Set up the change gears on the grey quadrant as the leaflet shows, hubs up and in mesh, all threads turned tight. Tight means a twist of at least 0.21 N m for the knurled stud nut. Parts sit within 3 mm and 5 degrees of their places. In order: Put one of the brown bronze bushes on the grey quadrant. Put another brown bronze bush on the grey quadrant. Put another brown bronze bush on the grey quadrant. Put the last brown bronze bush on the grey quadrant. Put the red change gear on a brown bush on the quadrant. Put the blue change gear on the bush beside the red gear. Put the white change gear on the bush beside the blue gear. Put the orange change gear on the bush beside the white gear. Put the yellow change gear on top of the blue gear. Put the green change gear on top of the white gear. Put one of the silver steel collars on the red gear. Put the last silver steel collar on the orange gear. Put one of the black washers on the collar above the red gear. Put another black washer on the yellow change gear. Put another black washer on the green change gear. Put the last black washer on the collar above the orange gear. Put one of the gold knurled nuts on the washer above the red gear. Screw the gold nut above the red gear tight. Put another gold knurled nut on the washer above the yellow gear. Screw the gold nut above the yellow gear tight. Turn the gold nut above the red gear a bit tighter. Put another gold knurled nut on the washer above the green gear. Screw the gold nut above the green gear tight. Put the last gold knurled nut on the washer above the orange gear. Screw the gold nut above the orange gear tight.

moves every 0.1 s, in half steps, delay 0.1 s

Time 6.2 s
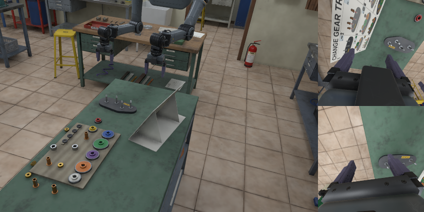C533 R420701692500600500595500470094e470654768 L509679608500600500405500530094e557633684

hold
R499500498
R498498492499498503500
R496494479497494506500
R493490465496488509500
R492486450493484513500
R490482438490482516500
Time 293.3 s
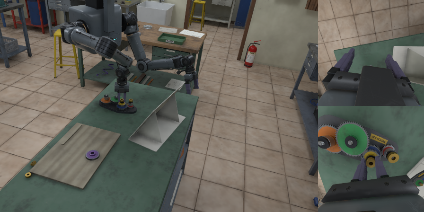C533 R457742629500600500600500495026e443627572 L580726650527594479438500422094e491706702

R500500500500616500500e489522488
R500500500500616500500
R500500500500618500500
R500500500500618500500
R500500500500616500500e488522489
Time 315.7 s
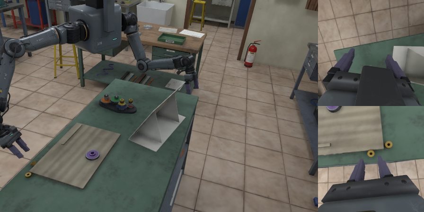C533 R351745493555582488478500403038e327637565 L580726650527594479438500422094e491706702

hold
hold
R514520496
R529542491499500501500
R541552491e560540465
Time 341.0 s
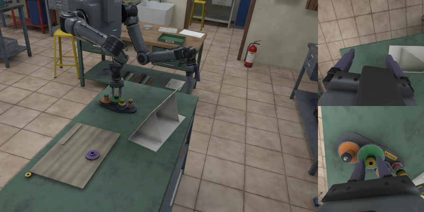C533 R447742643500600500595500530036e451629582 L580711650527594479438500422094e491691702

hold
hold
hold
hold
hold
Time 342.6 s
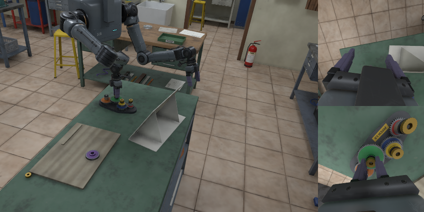C533 R447742643500600500534500406027e442641576 L580711650527594479438500422094e491691702

R500500500500618500500
R500500500500616500500e483522492
R500500500500616500500e499500499
R500500500500616500500e499500499
R500500500500616500500e503496500
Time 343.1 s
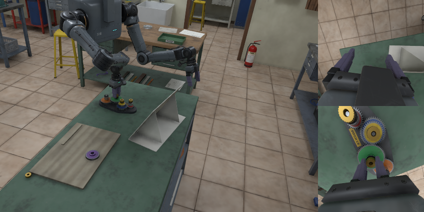C533 R447742643500600500430500428027e438647575 L580711650527594479438500422094e491691702

R501500499500618500500e503496500
R501500499500616500500e500500500
R501500499500616500500e501498501
R501500499499616499500e499504501
R500500500499616499500e503500503
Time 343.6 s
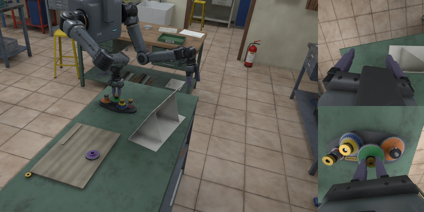C533 R447742643500600500405500531027e439646575 L580711650527594479438500422094e491691702

R500500500500618500500e500502500
R500500500500608500510e506494503
R500500500500566500509e509488502
R500500500500524500500
hold
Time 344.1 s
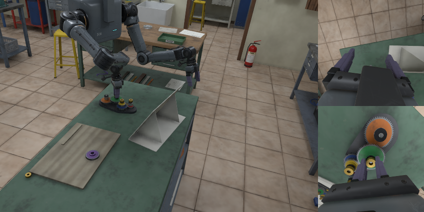C533 R447742643500600500462500592027e439646575 L580711650527594479438500422094e491691702

hold
R500500500
R500500500500490500500
R500500500500450500500
R500500500500406500500e520472507
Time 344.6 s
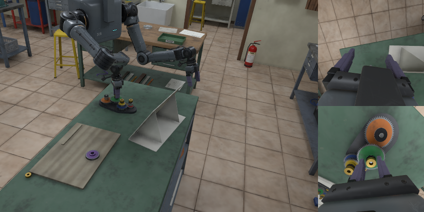C533 R447742643500600500455500589036e440645575 L580711650527594479438500422094e491691702

R500500500500386500500
R501500499500384500500
R500500500500384500500e522468511
R500500500500384500500
R500500500500382500500
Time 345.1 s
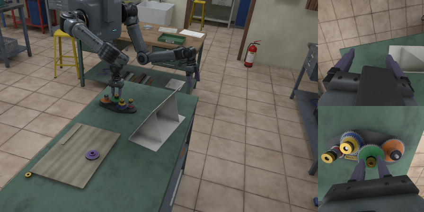C533 R447742643500600500400500503036e445638578 L580711650527594479438500422094e491691702

R500498500500384500500e522464514
R500498500500384500500
R500500500500384500500
R499500501500384500500e507488504
R500500500500384500500e496506496
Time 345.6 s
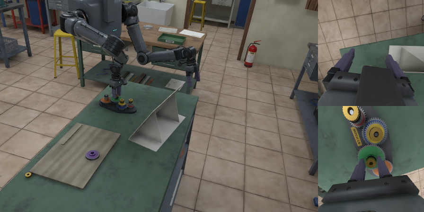C533 R447742643500600500454500411036e451629583 L580711650527594479438500422094e491691702

R500500500500382500500e496506496
R500500500500384500500e494508495
R500500500500384500500e500498497
R500500500500384500500e499502499
R500500500500382500500e501498501
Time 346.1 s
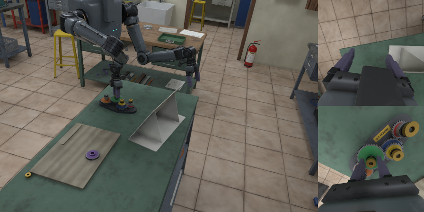C533 R447742643500600500560500420036e450630582 L580711650527594479438500422094e491691702

R499500499500384500500e499500499
R501500499500384500500e501496501
R500500500500384500500e500500500
R500500500500382500500e503496505
R500500500499390501464e500504500
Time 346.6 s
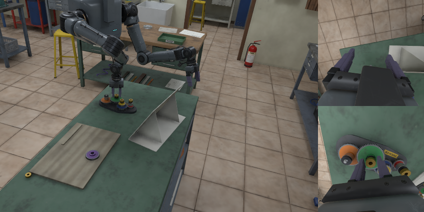C533 R447742643500600500598500519036e450629582 L580711650527594479438500422094e491691702

R500500500500434500500
R499500501500478500500
hold
hold
hold
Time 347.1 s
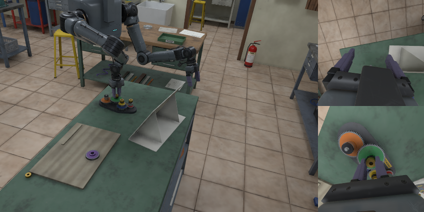C533 R447742643500600500582500557026e451630582 L580711650527594479438500422094e491691702

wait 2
R500500500500550500500
R500500500500598500500
R500500500500614500500
R500500500500614500500
R500500500500616500500
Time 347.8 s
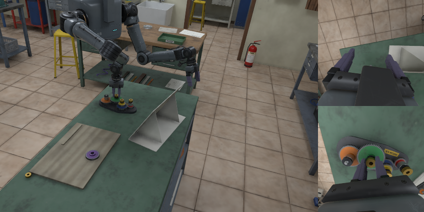C533 R447742643500600500600500490026e447635579 L580711650527594479438500422094e491691702

R500500500500616500500
R500500500500616500500
R500500500501614499500
R500500500501614499500
R500500500500616500500e483524495
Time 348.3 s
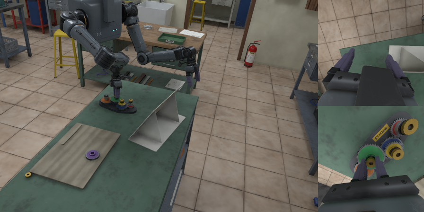C533 R447742643500600500536500407026e440644575 L580711650527594479438500422094e491691702

R500500500500616500500e493510499
R500500500500616500500e500500500
R500500500500614500500
R500500500500614500500e501500501
R500500500500616500500e504496501
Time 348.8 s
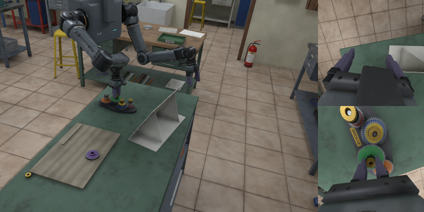C533 R447742643500600500433500426026e437648575 L580711650527594479438500422094e491691702

R500500500500616500500e503498500
R500500500500616500500e501500501
R500500500500608500510
R500500500500566500500
R500500500500522500500
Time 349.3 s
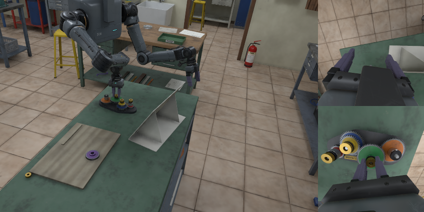C533 R447742643500600500402500520026e437648575 L580711650527594479438500422094e491691702

hold
hold
hold
R500500500500492500500
R500500500500458500500e510486501
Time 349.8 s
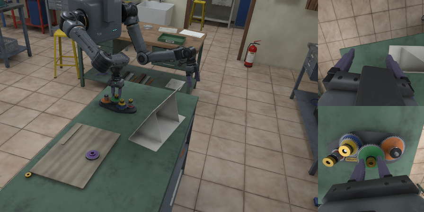C533 R447742643500600500403500523036e437649575 L580711650527594479438500422094e491691702

R500500500500422500500
R500500500500406500500
R500500500500404500500e517474505
R500500500500404500500
R501500499500410500464
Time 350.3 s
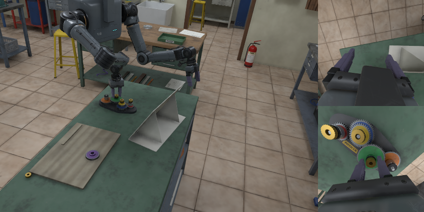C533 R447742643500600500414500449036e441644576 L580711650527594479438500422094e491691702

R500500500500444500500
hold
hold
hold
hold
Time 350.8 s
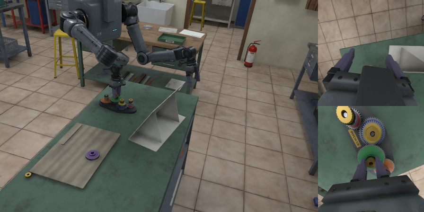C533 R447742643501600500436500423027e443641577 L580711650527594479438500422094e491691702

hold
hold
R500500500500526500500
R500500500500552500500
R500500500500560500500
R500500500500562500500e491512495
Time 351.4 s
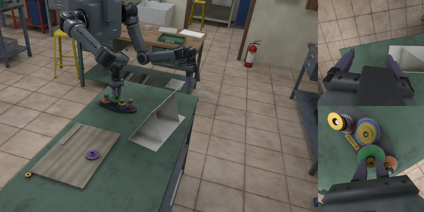C533 R447742643501600500419500442026e441643576 L580711650527594479438500422094e491691702

R500500500500562500500
R500500500500562500500
R500500500500562500500
R500500500500562500500
R501500499500564500500e491510495
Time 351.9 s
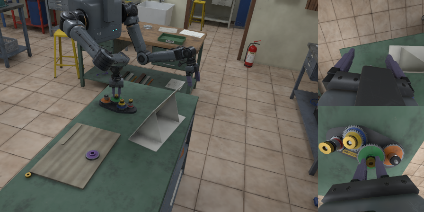C533 R447742643500600500400500496027e439647575 L580711650527594479438500422094e491691702

R500500500501564499500e503494500
R500500500500564500500e509488502
R500500500500562500500
R500500500500562500500
R500500500500558500500e500500500
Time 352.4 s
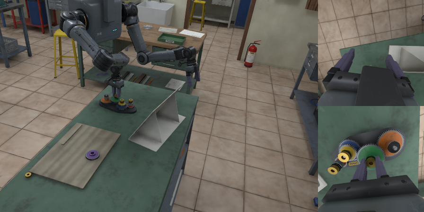C533 R447742643500600500415500552027e438647575 L580711650527594479438500422094e491690702

R501500501500536500500
R501500501500514500500
hold
hold
R500500500500500500512
hold
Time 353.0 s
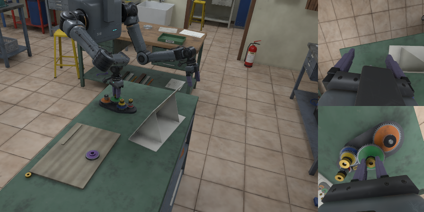C533 R447742643500600500428500570026e438647575 L580711650527594479438500422094e491690702

hold
hold
hold
hold
R500500500500500500461
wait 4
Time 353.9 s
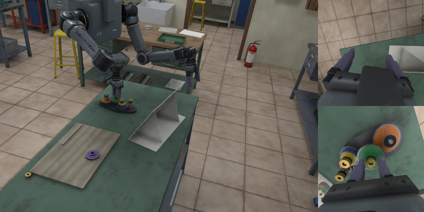C533 R447742643500600500428500570036e438647575 L580711650527594479438500422094e491690702

hold
R500500500500510500500
R500500500500528500500
R500500500500542500500e497504497
R500500500500546500500e510488501
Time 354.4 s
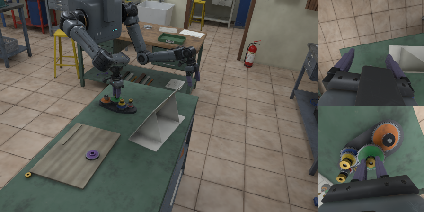C533 R447742643500600500435500576027e438648575 L580711650527594479438500422094e491690702

R500500500500546500500e514482505
R500500500500546500500
R500500500500546500500
R500500500500546500500
R500500500500546500500
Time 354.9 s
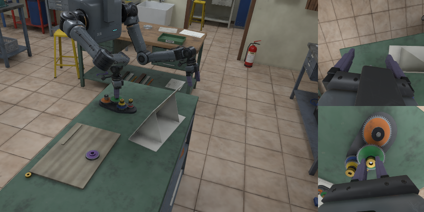C533 R447742643500600500473500596027e439647575 L580711650527594479438500422094e491691702

R500500500500546500500
R500500500500534500500
R501500499500516500500
hold
hold
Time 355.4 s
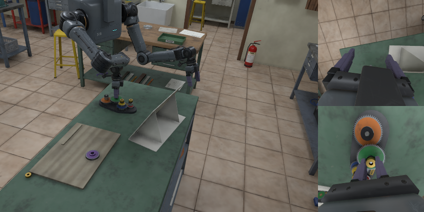C533 R447742643499600500504500600026e436650575 L580711650527594479438500422094e491691702

R500500500499502499512
hold
R500500500500502500500
hold
hold
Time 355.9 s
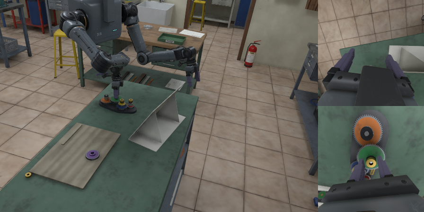C533 R447742643500600500505500600038e436650575 L580711650527594479438500422094e491691702

R500500500
R498488496e510478498
R495466490500498500500e518452492
R485454465500492500500e500440470
R465458431500484500500e458442439
R451466405500478500500
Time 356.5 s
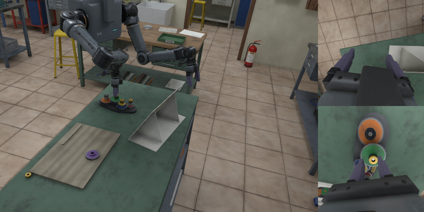C533 R445736640500600500503500600038e438641572 L581711650527594479438500422094e491691702

R446472393500476500500
R444478388500476500500
R444478388499474501500e351448429
R444478388499474501500e341448450
R444478388500474500500e328450470
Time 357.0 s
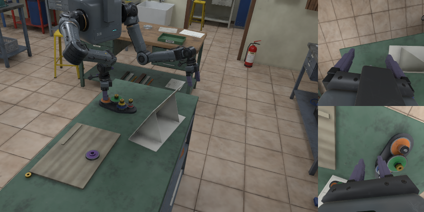C533 R430728611500600500480501598038e405627549 L580711650527594479438500422094e491691702

R444480388500474500500e322466492
R444480388500474500500e322486516
R443478387500474500500
R441478386499474501500
R443480387499474501500
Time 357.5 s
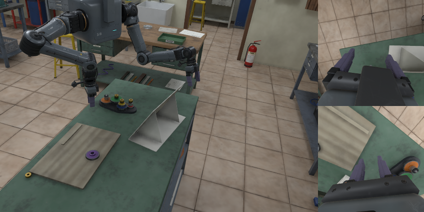C533 R415722579501600500457500590038e356619549 L580711650527594479438500422094e491691702

R445478387499474501500
R444478388499474501500
R443478387500474500500
R443478387500474500500
R445478387497474500500
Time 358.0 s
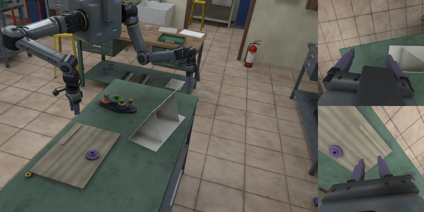C533 R399716548500600500436500577038e333619561 L580711650527594479438500422094e491691702

R445478387497474500500
R444480388499474501500
R444480388499474501500
R445478387500474500500
R445478387500474500500
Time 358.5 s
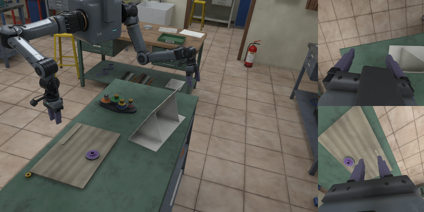C533 R383710517500600500419500559038e331619562 L580711650527594479438500422094e491691702

R445478387499472501500
R449480392499474501500e559486464
R450480399499476501500e573480460
R458482412497480500500
R468486428499484501500
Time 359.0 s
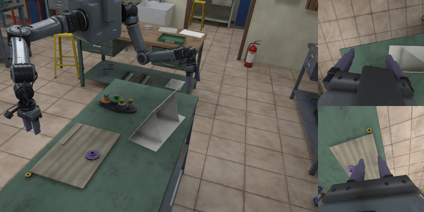C533 R368704487501600501407500538038e346616553 L580711650527594479438500422094e491690702

R474492448497488503500
R484494461497492503500
R489496474499494501500
R496496480
R495498488499496501500
